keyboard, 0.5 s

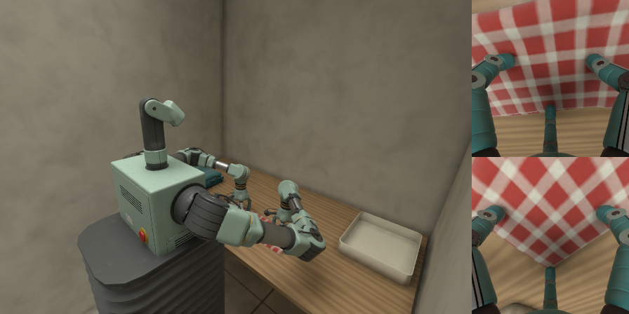R 241 713 856, 0 100 0, 48 0 88, 125, tips 0 -70 147, 61 35 147, -61 35 146. L 35 713 1026, 0 100 0, -92 0 40, 100, tips 0 58 147, 50 -29 147, -50 -29 147. Base. Camera 1531, 1 36 93, 100 -2 0

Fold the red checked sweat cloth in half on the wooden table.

R> f3 w1 L> f4
